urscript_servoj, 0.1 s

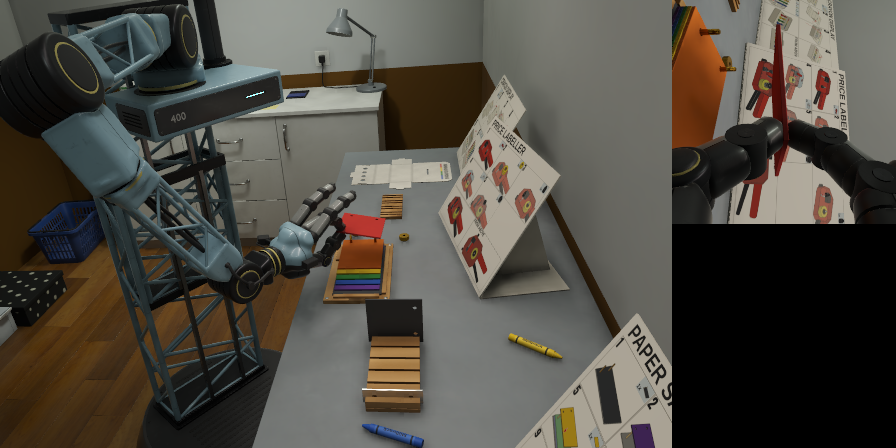R joints 48 84 23 118 -133 -54 6, 435 126 126, -2 100 -8, 8 8 99, 0, tips 0 -11 175, 30 94 176, 0 9 177, -30 94 176. Torso joints 756. Camera 1268 -627 704, -67 60 -44, 70 71 -9
servoj([0.8455, 1.4664, 0.4022, 2.0606, -2.3183, -0.9488, 0.0990])
rq_move(255)
set_thumb([0.000, -0.011, 0.175])
set_index([0.030, 0.094, 0.176])
set_middle([0.000, 0.009, 0.177])
set_ring([-0.030, 0.094, 0.176])
set_torso([0.756])

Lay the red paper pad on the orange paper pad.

servoj([0.8200, 1.5153, 0.3911, 2.0165, -2.3738, -0.9345, 0.0467])
rq_move(254)
set_thumb([0.000, 0.012, 0.163])
set_middle([0.000, -0.026, 0.156])
